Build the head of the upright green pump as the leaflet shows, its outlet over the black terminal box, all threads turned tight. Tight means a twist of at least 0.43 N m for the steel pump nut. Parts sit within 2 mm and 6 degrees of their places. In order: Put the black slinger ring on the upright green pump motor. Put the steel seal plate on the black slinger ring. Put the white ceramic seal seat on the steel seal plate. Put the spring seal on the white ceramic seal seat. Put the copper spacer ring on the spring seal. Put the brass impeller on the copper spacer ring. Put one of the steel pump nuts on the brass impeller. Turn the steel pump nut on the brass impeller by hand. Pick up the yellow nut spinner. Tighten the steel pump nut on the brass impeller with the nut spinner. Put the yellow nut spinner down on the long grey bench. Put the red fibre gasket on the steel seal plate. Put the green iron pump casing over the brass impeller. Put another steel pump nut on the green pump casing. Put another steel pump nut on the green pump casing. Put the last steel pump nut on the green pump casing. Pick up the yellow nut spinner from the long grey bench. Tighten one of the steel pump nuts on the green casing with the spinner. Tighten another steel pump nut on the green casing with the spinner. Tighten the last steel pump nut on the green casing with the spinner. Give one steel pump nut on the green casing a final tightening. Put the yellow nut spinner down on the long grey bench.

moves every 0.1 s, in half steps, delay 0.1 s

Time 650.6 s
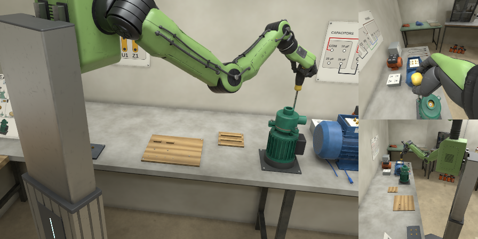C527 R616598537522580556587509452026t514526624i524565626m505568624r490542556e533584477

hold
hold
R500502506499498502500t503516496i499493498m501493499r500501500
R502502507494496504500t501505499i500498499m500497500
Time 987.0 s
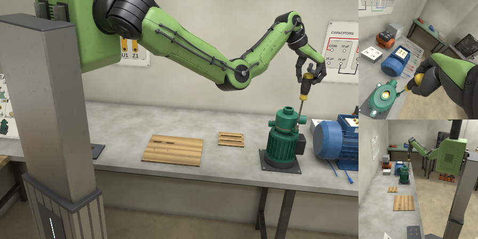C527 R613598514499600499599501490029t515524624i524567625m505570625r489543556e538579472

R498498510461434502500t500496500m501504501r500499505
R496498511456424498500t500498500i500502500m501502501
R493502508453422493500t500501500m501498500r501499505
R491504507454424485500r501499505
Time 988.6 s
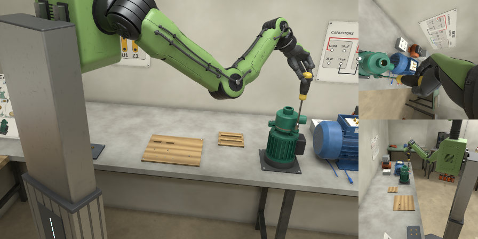C527 R612598515540580455565510575027t515525625i524568626m506567625r490540566e533586470

R507498498522542521500m500495500
R510496497533560526500t500505499i500497499m500499499
R510498495539576526500t501514497i499493498m500497498r500500498
R510498491543586521500t502521495i499490498m500494497r500500497
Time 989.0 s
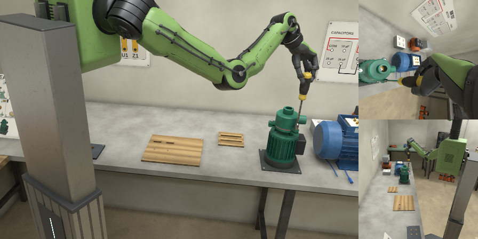C527 R612598515515590460583511555026t515523625i524567625m506563626r490540566e537580475

R506498490544590513500t502522494i499490498m499491497r500500497
R504498489543592506500i499490497r500500497
R500500489543592499500i499489497r500500497
R497500490545590489500r500500497
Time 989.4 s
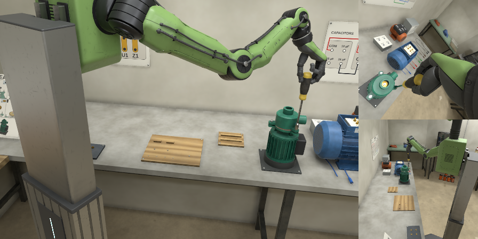C527 R613598514488599490599512499023t515526624i524565626m506563624r490540563e540574477

R494502493546588481500r500500497
R491502495550580470500
R490504494554568461500i498491497r500501497
R490506494551546455500
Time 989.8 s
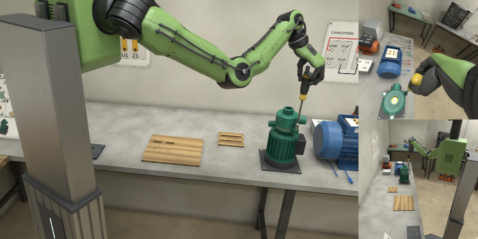C527 R613598513511594531579510440023t514526625i524564626m505563624r490540559e536584466

R491508496543524461500
R496506500526508476500t504522493r500501499
hold
R502502507503500497500
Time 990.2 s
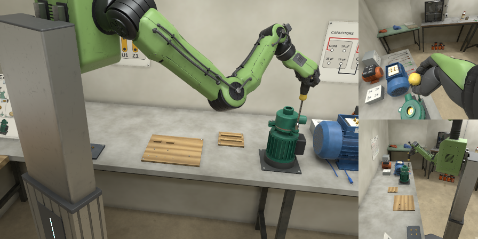C527 R612598512537579548571509430023t514526625i524564625m505563624r490541557e532590456

R502502507t504521494r500501499
hold
Rt503516496i499493498m500493498
R500502504499500504500t501506499i500498500m500498500
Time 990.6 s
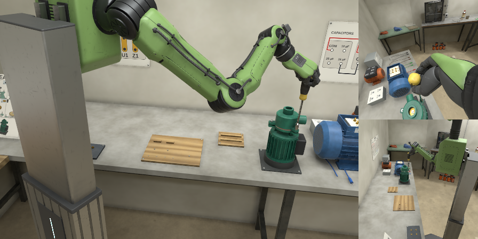C527 R612598513538578549571509430023t514526624i524564625m505563624r490543556e532590456

R502502505495500509500t500499500i500501500m500501500r500499501
R504500506487496517500t500498500i500502500m500502500
R506498507478490524500t500497500i500503500m500503500
R510496508464474533500t500496500i500504500m500504500
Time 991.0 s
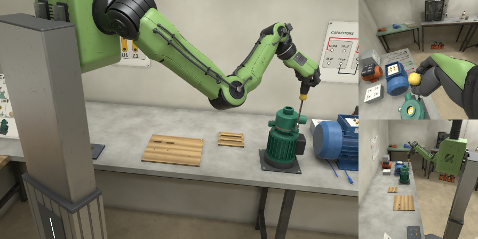C527 R612598513531584544571510430027t514523625i524566626m505565625r490542556e534587462

R510494508455456540500t500497500i500505500m500505501r500499504
R510494508450432536500t501500500r500499505
R506496511448414529500r500499506
R503498510450402517500m501501500r500499506
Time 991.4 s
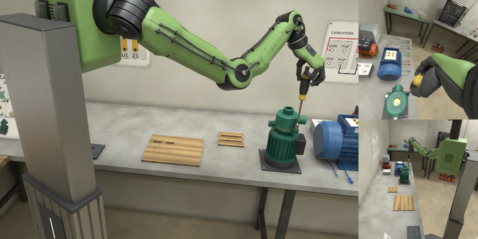C527 R613598514495598517590512458035t514521625i524571626m506570625r490541561e539576474

R498498510452398507500m501501500
R496500509452398497500
R494500510451398488500
R490504509450402479500
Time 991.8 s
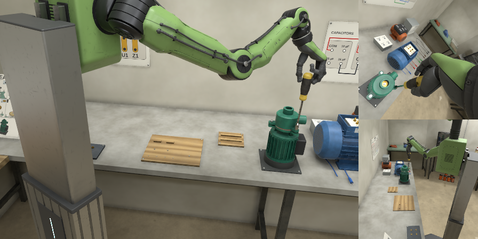C527 R613598514492598481598512516035t515522625i524571626m506571625r490540565e539574477

R486506508451406471500
R488504504459424467500
R489502502472446472500
R494502500485472484500
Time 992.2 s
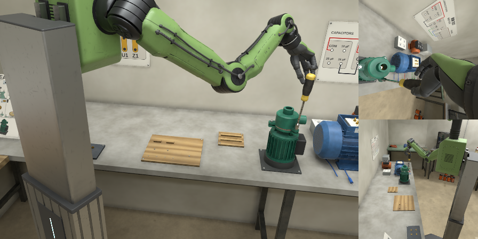C527 R612598515532584456571510569035t515522625i524571626m506571625r490540566e534584472

hold
hold
R501500503
Rt500504500i500496500m500497500
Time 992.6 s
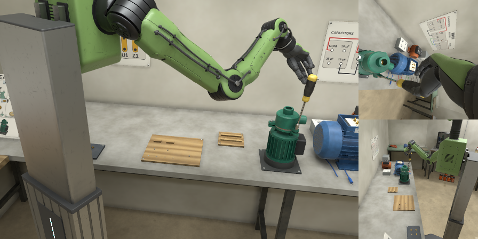C527 R612598515543578455563510577035t515522625i524571626m506571625r490540566e533587469

Rt500506500i500494500m500495500
R498500499501504503500t500506500i500494500m500495500
R500500500504508506500t500506500i500494500m500495500
R504498501505512508500t500505500i500494500m500495500
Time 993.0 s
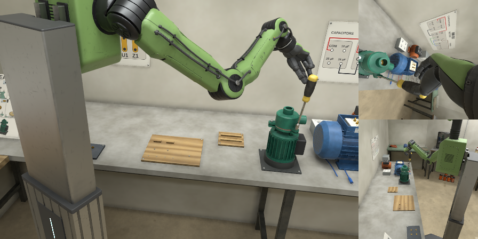C527 R612598515542579455564510577025t515527625i524566626m506567625r490540566e533587469

R506498500512524513500t500505500i500494500m500495500
R507498498520538521500t500505500i500493500m500495500
R508496497531558525500t500505500i500493500m500494500
R510496495539574526500t500506500i500493500m500494500
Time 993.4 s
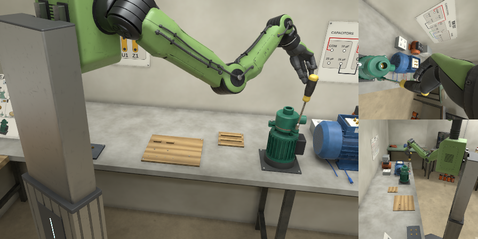C527 R612598515526586456575511566012t515533625i524559626m506561626r490540566e535583473

R509496493543584523500t500506500i499494500m500499500
R506498490544588515500t500506498i499495498m500497498
R504498489543590506500t501514495i498491497m499492497r500501498
R501498487543592499500t502519492i497490496m499488496r500500497
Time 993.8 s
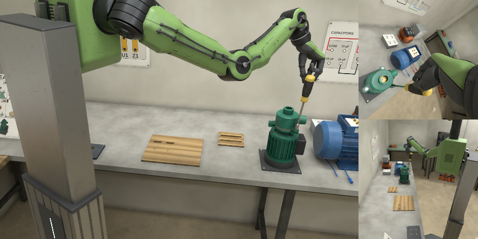C527 R613598515492598479598512518000t515540624i524551626m506556625r490540566e539574477

R498498489544590491500t502518493r500500497
R495500490544590485500r500500497
R491502490549582474500i498491496r500500497
R489504489554572461500r500500497
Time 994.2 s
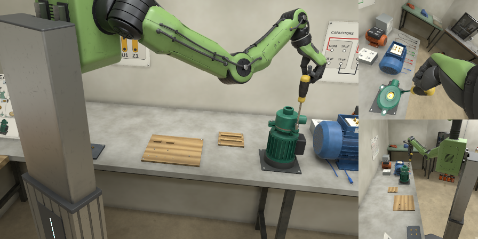C527 R613598514495598517590512458000t515544623i523550625m506550624r490540562e539577473

R486506491551550455500t502514494r500501497
R490510494545528460500t501505498i499496499m500499499r500501498
R494508498530512473500t501501500i500498499m500500499r500501498
Rt501508497i499494497m500497498r500501499
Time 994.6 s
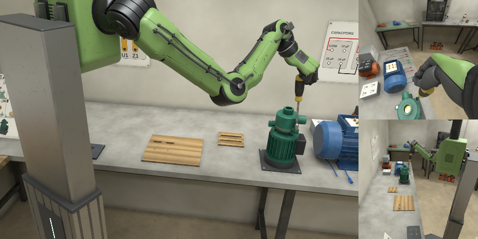C527 R612598513533583545571509430000t515544623i523550626m506551624r490541557e533589459

Rt502516493i497491496m499493497
Rt502519492i497492496r500501500
R502500501500500500500m500493497
R501500498m500494497
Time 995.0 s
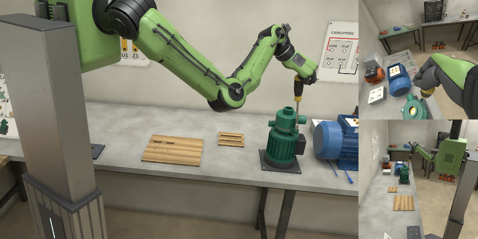C527 R612597513538578549570510430000t514543623i523547625m505549624r490542556e532590456

Rt503517493i499494497
Ri499494497m499495497
Rt502517492i499495497
R499500502
R500500500t502516492i499496497
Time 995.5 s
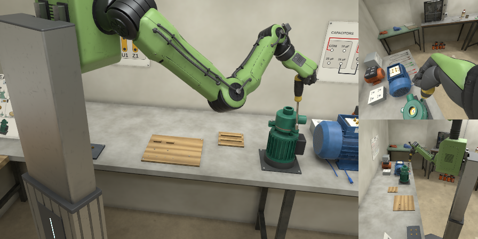C527 R612597513538578549570510430000t514543623i524547624m505549624r490543556e532590456

hold
Rt501515493i499496498
Ri499497498m499496498
hold
Rt500511494i500501500m500499499
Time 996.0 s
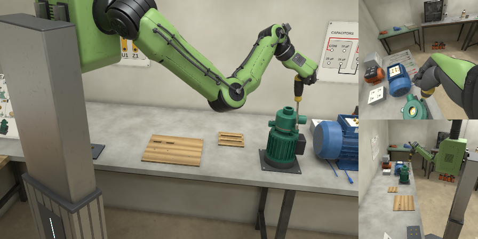C527 R612597513538578549570510430000t514544622i525546624m504549624r490543556e532590456

Rt499494500i502513503m500510502r500499502
Rt498473502i504531504m500526503r500498506
Rt498465502i502536502m499528503r500497507
Rt500467500i501524499m501524500r500499508
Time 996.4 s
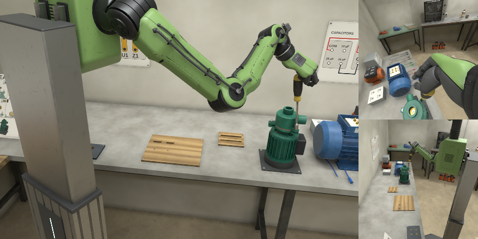C527 R612597513538578549570510430033t513523624i528571629m504572627r490541561e532590456

Rt501478498i498509497m502512499r500500507
Rt501492499i498506498
Rt500503501i498504499m501501500r500500501
Rt500506501r500500499
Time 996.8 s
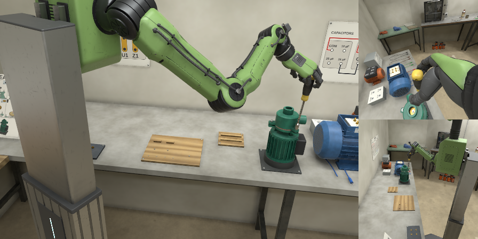C527 R612597513538578549570510430064t514504623i526582626m506584626r490540567e532590456

Rt501506501m500499500
Ri499500500
hold
Rt501501500i499499499m501499499
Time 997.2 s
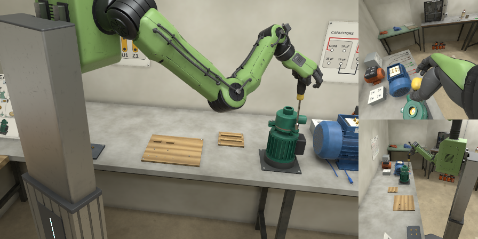C527 R612597513538578549570510430058t514510624i524583626m506583626r490540566e532590456

hold
R499500502494496504500i500499500
R499502504483490511500
R498502506477486515500
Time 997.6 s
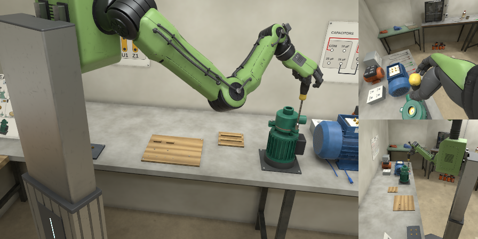C527 R612598513534582546572509431056t515511624i524582625m507582625r490540566e533589458

R498500506475482516500
R498500506475478514500
R499498504476476512500
R497498501477476509500
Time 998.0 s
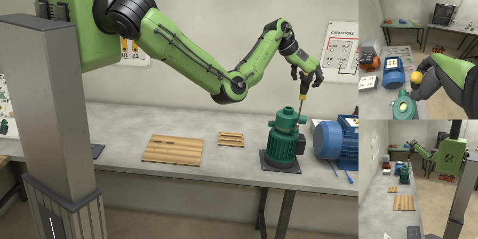C527 R611598514519592534581505442056t515511624i524582626m507582625r490540566e535586464

R497498501477474509500
R497500503478474507500
R496500505479472505500
R496500505484478502500
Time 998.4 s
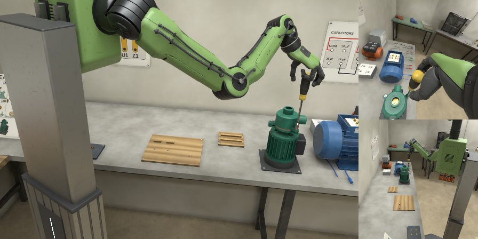C527 R610598514510597523589501455056t515511624i524582626m507582625r490540566e535585466

hold
hold
hold
R508498501500500500500
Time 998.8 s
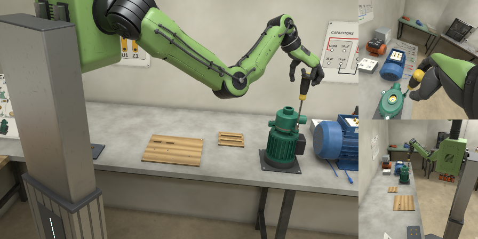C527 R610598514508598519592500462056t515511624i524582626m507582625r490540566e535584466

R516498502
R513498501
hold
R500498500
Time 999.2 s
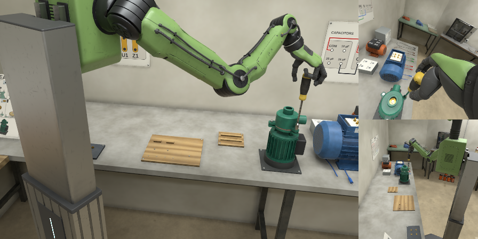C527 R612598514508598519593500462056t515511624i524582626m507582625r490540566e536583467

hold
hold
Rt500505500i500495500m500495500
hold
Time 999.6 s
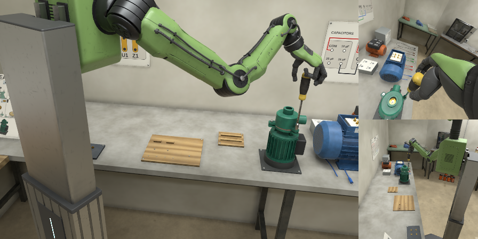C527 R612598514508598519593500462054t515512624i524581626m507581625r490540566e536583467

Rt500505500i500495500
Rt500504500i500495500m500496500
Rt500504500i500495500m500496500
Rt500504500i500494500m500496500
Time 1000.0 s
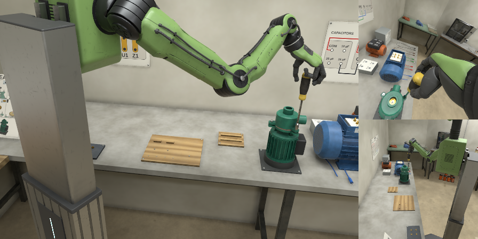C527 R612598514508598519593500462043t515517624i524575626m507576625r490540566e536583467

Rt500504500i500494500m500496500
Rt500504500i500494500m500496500
Rt500504500i500494500m500496500
Rt500504500i500494500m500496500
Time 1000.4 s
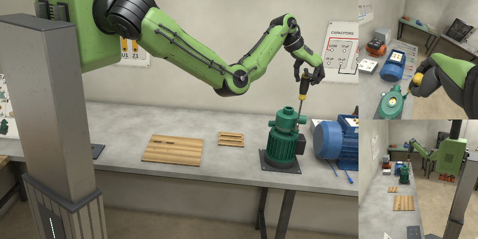C527 R612598514508598519593500462032t515522624i524567626m507571625r490540566e536583467

Rt500504500i500494500m500496501
Rt500499500i500499500m500496501
Rm500495500
Rm500494500
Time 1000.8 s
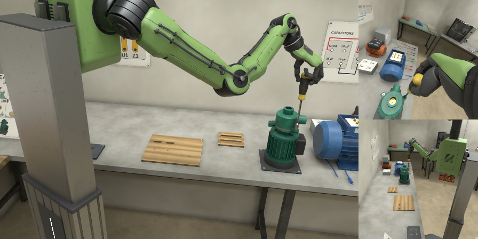C527 R612598514508598519593500462028t515522625i524565626m506566626r490540566e536583467

Rm500494500
Rt500503499i499497499m500499499
Rt500511498i499494498m500498498r500500498
Rt501516497i499492498m499496497r500500497
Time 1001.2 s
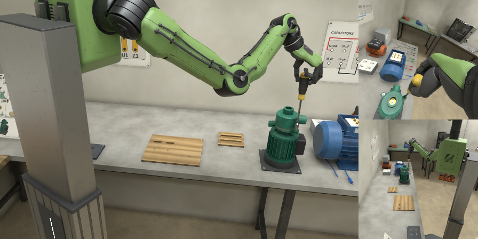C527 R612598514508598519593500462027t515521624i524563625m507562626r490540566e536583467

Rr500500497
Rt501513498m500494498r500500497
Rr500500497
Rr500500497
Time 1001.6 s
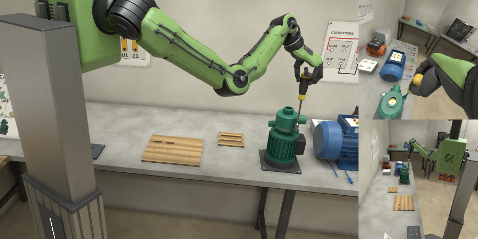C527 R612598514508598519593500462024t515523624i524563626m506562625r490540562e536583467

Rr500500497
hold
R500500500r500501497
R502500501
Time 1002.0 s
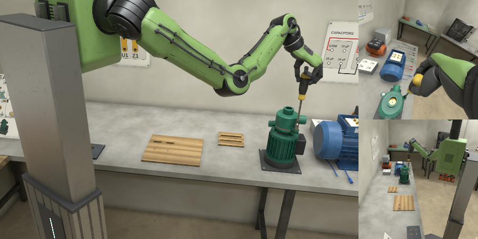C527 R612598514508598519593500462024t515523625i524563626m507562625r490541559e536583467

hold
R503498499r500501499
hold
hold
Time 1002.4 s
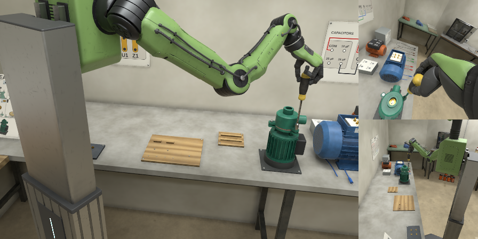C527 R612598514508598519593500462024t515523625i524563626m507562625r490542557e536583468

hold
R500498500497498501500t501508499i499495499m499496499
R502498501495492502500t500502500i500499500m500499500
R503500503488482504500t500499500i500501500m500501500
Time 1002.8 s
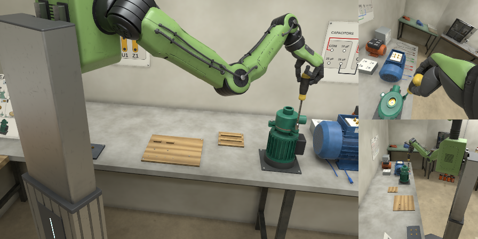C527 R613598514507598518593500463025t515523625i524563626m506563626r490542556e537583468

R502500505481472505500t500498500i500502500m500503500
R500500506468454505500t500497500i500504500m500504500
R500502506459438506500t500496500i500506500m500506500r500500501
R499502508454428502500t500499500i500506500m500506500r500499505
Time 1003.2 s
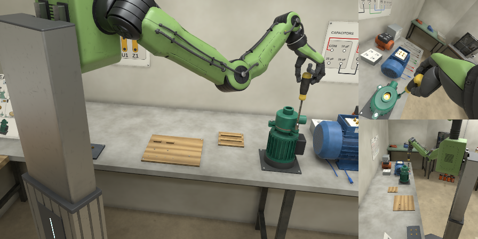C527 R613598514501600502599499488031t515520625i524567626m506566626r490542556e537581470

R498500510455426495500t500502499r500499505
R495502507460434491500r500499506
R494502504468448490500r500499505
R497500503481470493500t500501500i500500499
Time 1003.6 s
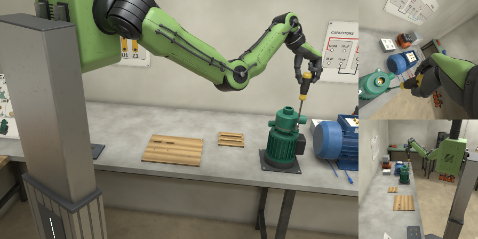C527 R613598514513595471592500540035t515521624i524572626m506571626r490541564e536582472

hold
Rr500500501
hold
hold
hold
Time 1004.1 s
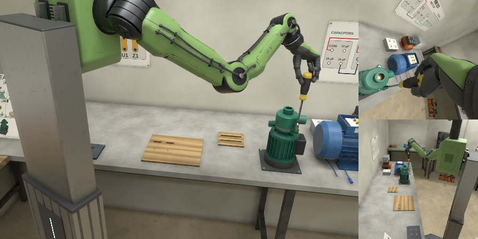C527 R613598515515594469590500544035t515522624i524571625m506571626r490540566e536582472

Rt500504500i500496500m500494499
hold
Rt500504500i500496500m500494499
Rt500499500i499496500m499500500
Rt500508499i499497500m500496499
Rt502525493i498491498m500489496r500500498
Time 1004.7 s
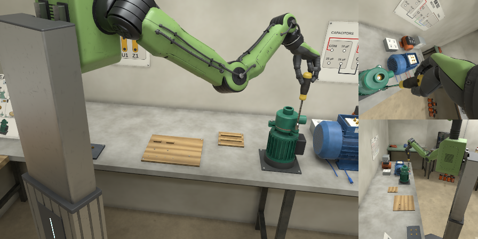C527 R613598515515594469590500544030t515523624i524567625m506567625r490540566e536582472

Rt503531489i498488496m500486494r500500497
Rt503529490i498487496
R500500500502504501500t503529490i498484495m499484494r500500497
R500500500506510502500r500500497
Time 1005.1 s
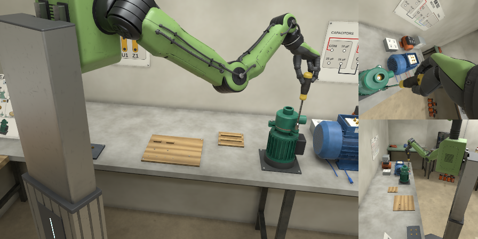C527 R613598515515594470590500544025t515527624i524568625m507566625r490540563e536582472

R501500498509516504500
R501500496513522505500r500500497
R503502497517526506500
R503502499518528505500
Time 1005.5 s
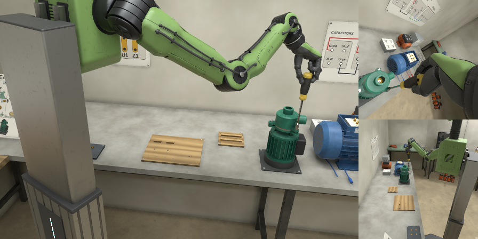C527 R613598514507597477595500530025t515526624i524567625m506565625r490541559e537581472

R501502498518528505500t503531488i498484495r500501498
R501502496518528505500t504535486i498482494m499483493
R501502496516528502500t506538483i497480493m499481491
R501500498517528500500t507540482m500480491r500501499
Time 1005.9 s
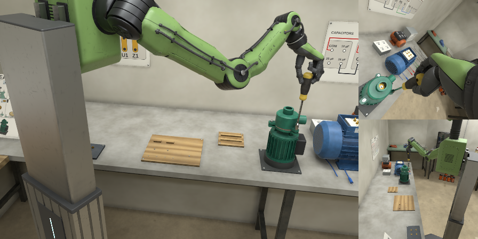C527 R613598514502599487599500512024t513527624i525566625m505565625r490541557e537580472

R501500498516526502500i496480492
R501500498513522501500i497479492r500501499
R502502501509514499500
hold
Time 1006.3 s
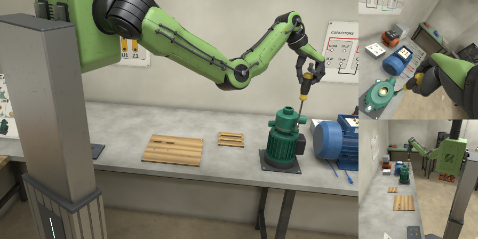C527 R613598513500600496600500495024t513527624i525566625m507565625r490543556e538580471

hold
R500502504506508500500
R500502504511516500500
R500502504513518499500t509540481
